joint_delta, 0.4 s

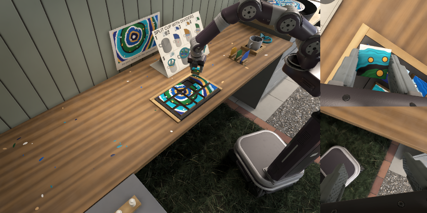R joints 35 43 -2 123 62 35 30, 404 -292 147, 26 43 -87, 84 -54 -1, 94. L joints 57 59 7 77 -149 -45 -123, 385 545 92, 28 -24 -93, -67 -74 -1, 50. Torso joints 807. Base. Camera -498 1053 844, 64 -20 -74, -31 -95 -1

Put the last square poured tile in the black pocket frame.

L539633434314401333407490 B500500500
